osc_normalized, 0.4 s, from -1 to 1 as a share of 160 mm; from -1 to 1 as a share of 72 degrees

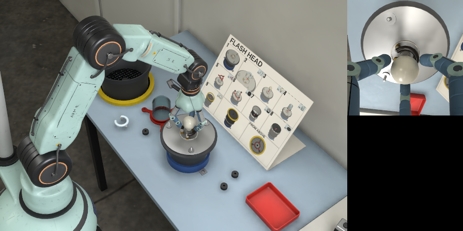R 454 -13 186, -1 -1 -100, 94 -34 0, 51, tips 0 -33 146, 29 17 147, -29 17 147. Base. Camera -181 -851 1408, 37 55 -75, 83 -56 0

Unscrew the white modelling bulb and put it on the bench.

[0.000, 0.000, 0.000, -0.004, -0.004, -0.647, 0.29, 0.000, 0.000, 0.000, 0.000, 0.000, 0.000, 0.000, 0.000, 0.000, 0.000, 0.000, 0.000]
